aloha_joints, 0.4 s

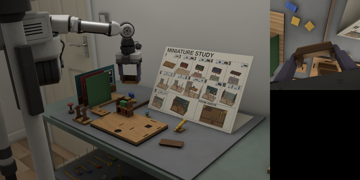R joints -66 107 96 107 75 80 -63, 712 107 151, 1 0 -100, 41 -91 0, 75. Torso joints 664. Base. Camera -173 -848 543, 65 68 -33, 71 -70 -7
[-1.158, 1.871, 1.667, 1.870, 1.316, 1.391, -1.103, 0.68, 0.664, 0.000, 0.000, 0.000]

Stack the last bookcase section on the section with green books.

[-1.253, 1.913, 1.549, 2.205, 1.281, 1.394, -0.983, 0.59, 0.664, 0.000, 0.000, 0.000]
